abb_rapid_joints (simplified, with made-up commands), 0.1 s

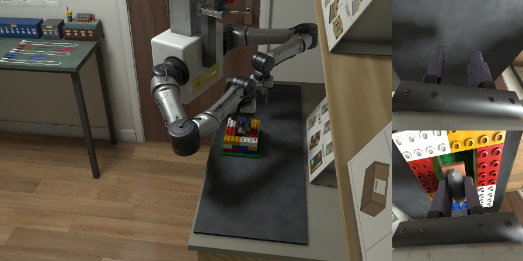R joints 83 46 -76 133 93 -100 -27, 369 -163 103, 0 0 -100, -91 -41 -1, 23. L joints 96 25 -90 129 -84 89 -141, 341 42 105, 0 0 -100, -91 -41 0, 38. Torso joints 385. Base. Camera 1079 -1455 1119, -48 66 -58, 82 57 -3
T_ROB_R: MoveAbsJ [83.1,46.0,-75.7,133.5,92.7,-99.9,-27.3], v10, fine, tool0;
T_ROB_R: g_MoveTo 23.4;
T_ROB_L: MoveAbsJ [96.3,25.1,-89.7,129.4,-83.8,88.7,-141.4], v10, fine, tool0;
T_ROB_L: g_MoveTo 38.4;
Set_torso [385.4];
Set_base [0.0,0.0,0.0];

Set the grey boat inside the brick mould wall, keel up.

T_ROB_R: MoveAbsJ [82.3,45.8,-76.1,133.8,91.8,-99.4,-26.9], v60, fine, tool0;
T_ROB_R: g_MoveTo 15.4;
